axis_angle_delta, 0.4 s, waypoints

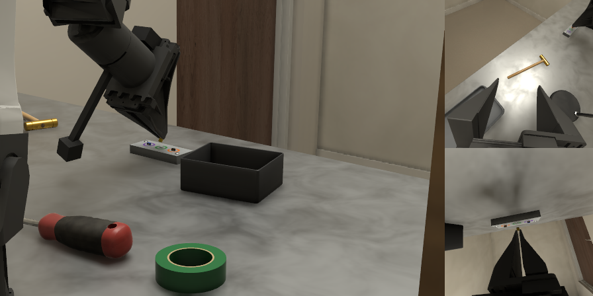R 446 -81 36, 77 12 -62, -15 99 0, 4. L 369 315 118, 58 -50 -65, -72 -68 -12, 75. Camera -179 -813 291, 69 67 -28, 70 -71 2

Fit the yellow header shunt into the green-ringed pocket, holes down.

right position: 0.2 0.0 0.2; rotation: 0.12 -0.88 -0.46 0.7; gripper: 0.3
left position: 0.0 0.0 0.0
